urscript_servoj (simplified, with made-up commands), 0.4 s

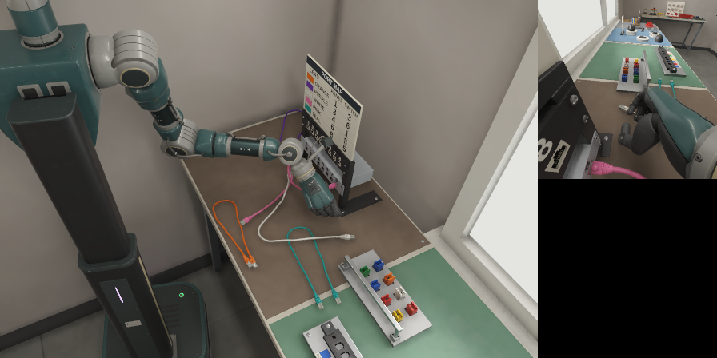R joints 18 6 108 91 -50 -52 90, -44 -650 890, 1 -54 -84, -100 -4 2, 7, tips 17 31 107, 18 63 108, 6 43 75, -10 40 66, -21 39 59. Torso joints 879. Base. Camera -835 -306 1908, 67 -12 -73, -18 -98 0
servoj([0.3072, 0.1088, 1.8771, 1.5863, -0.8788, -0.9161, 1.5753])
rq_move(236)
set_thumb([0.017, 0.031, 0.107])
set_index([0.018, 0.063, 0.108])
set_middle([0.006, 0.043, 0.075])
set_ring([-0.010, 0.040, 0.066])
set_little([-0.021, 0.039, 0.059])
set_torso([0.879])
set_base([0.000, 0.000, 0.0000])

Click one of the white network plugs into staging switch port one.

servoj([0.2436, 0.1984, 1.9852, 1.4066, -0.8688, -0.8721, 1.6799])
set_thumb([0.017, 0.030, 0.107])
set_middle([0.006, 0.043, 0.074])
set_base([0.000, 0.000, 0.0002])
